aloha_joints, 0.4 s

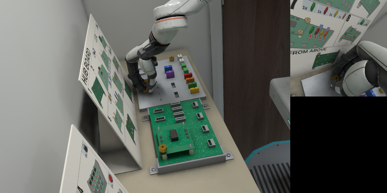R joints -6 9 113 -56 48 66, 633 -22 22, 0 0 -100, 73 -68 0, 12, tips 22 49 176, 33 83 178, 9 82 178, -14 57 89, -30 57 80. Torso joints 393. Camera 528 809 561, 11 -82 -57, -99 -2 -17
[-0.113, 0.149, 1.967, -0.982, 0.841, 1.158, 0.09, 0.022, 0.049, 0.176, 0.033, 0.083, 0.178, 0.009, 0.082, 0.178, -0.014, 0.057, 0.089, -0.030, 0.057, 0.080, 0.393]

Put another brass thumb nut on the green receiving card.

[-0.113, 0.141, 1.959, -0.974, 0.854, 1.138, 0.00, 0.022, 0.055, 0.175, 0.033, 0.080, 0.177, 0.008, 0.078, 0.177, -0.014, 0.058, 0.082, -0.030, 0.058, 0.075, 0.393]
